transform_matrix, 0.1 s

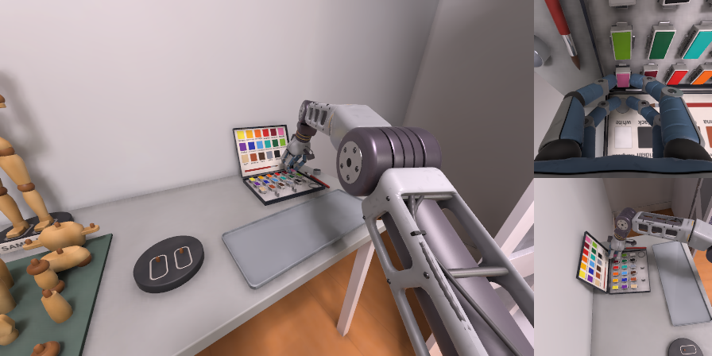R 1033 350 34, 30 30 -90, -72 69 -1, 16, tips 18 -15 147, 18 17 147, -18 12 145, -18 -11 145. Base. Head 18 24. Camera 300 219 303, 87 29 -40, 31 -95 0
matrix: -0.622 -0.723 0.299 1.033 -0.656 0.690 0.304 0.350 -0.427 -0.007 -0.904 0.034; gripper: 0.016; thumb: 0.018 -0.015 0.147; index: 0.018 0.017 0.147; middle: -0.018 0.012 0.145; ring: -0.018 -0.011 0.145
base: 0.000 0.000 0.000
head: 0.318 0.413

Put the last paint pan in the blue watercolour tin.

matrix: -0.624 -0.722 0.299 1.032 -0.655 0.692 0.304 0.350 -0.426 -0.007 -0.905 0.032; gripper: 0.017; thumb: 0.018 -0.016 0.147; middle: -0.018 0.012 0.146; ring: -0.018 -0.012 0.145
